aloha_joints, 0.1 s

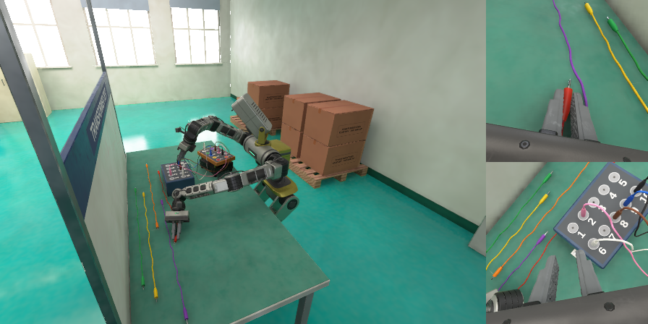R joints 122 -2 -97 56 92 -104 -89, 542 -29 259, 37 -31 -88, -64 -77 0, 24. L joints 91 11 -118 43 57 -86 -71, 658 306 15, 29 77 -57, 93 -36 0, 11. Torso joints 270. Base. Camera 734 1214 858, -37 -81 -46, -91 41 2
[1.581, 0.189, -2.058, 0.745, 0.989, -1.498, -1.241, 0.10, 2.126, -0.027, -1.700, 0.973, 1.601, -1.808, -1.547, 0.22, 0.270, 0.000, 0.000, 0.000]

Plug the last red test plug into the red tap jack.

[1.635, 0.268, -2.049, 0.893, 0.992, -1.551, -1.200, 0.00, 2.127, -0.027, -1.699, 0.976, 1.601, -1.809, -1.545, 0.22, 0.270, 0.000, 0.000, 0.000]
